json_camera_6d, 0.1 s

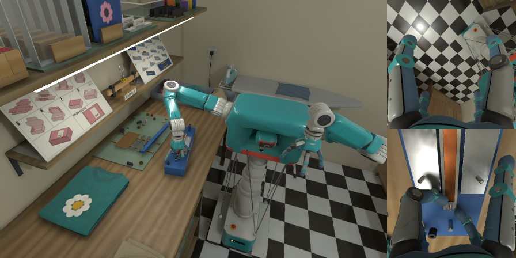R -90 154 1299, -3 81 58, 59 48 -65, 20, tips 0 -17 110, 86 0 117, 0 17 110, -85 0 118. L 429 126 898, -4 82 58, -95 -21 23, 126, tips 0 73 123, 73 0 123, 0 -73 123, -73 0 123. Base. Camera 1773, 4 -81 -58
{"right": {"position": [-0.090, 0.154, 1.299], "rotation": [0.810, -0.323, 0.489, 0.585, 0.484, -0.651], "gripper": 0.020, "thumb": [0.000, -0.017, 0.110], "index": [0.086, 0.000, 0.117], "middle": [0.000, 0.017, 0.110], "ring": [-0.085, 0.000, 0.118]}, "left": {"position": [0.429, 0.126, 0.898], "rotation": [-0.312, 0.538, -0.783, -0.949, -0.209, 0.235], "gripper": 0.126, "thumb": [0.000, 0.073, 0.123], "index": [0.073, 0.000, 0.123], "middle": [0.000, -0.073, 0.123], "ring": [-0.073, 0.000, 0.123]}, "base": [0.000, 0.000, 0.000]}

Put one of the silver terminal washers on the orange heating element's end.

{"right": {"position": [-0.089, 0.151, 1.297], "rotation": [0.810, -0.325, 0.488, 0.586, 0.483, -0.651], "gripper": 0.023, "thumb": [0.000, -0.019, 0.110], "index": [0.088, 0.000, 0.115], "middle": [0.000, 0.019, 0.110], "ring": [-0.086, 0.000, 0.117]}, "left": {"position": [0.429, 0.126, 0.898], "rotation": [-0.313, 0.539, -0.782, -0.949, -0.209, 0.235], "gripper": 0.126, "thumb": [0.000, 0.073, 0.123], "index": [0.073, 0.000, 0.123], "middle": [0.000, -0.073, 0.123], "ring": [-0.073, 0.000, 0.123]}, "base": [0.000, 0.000, 0.000]}
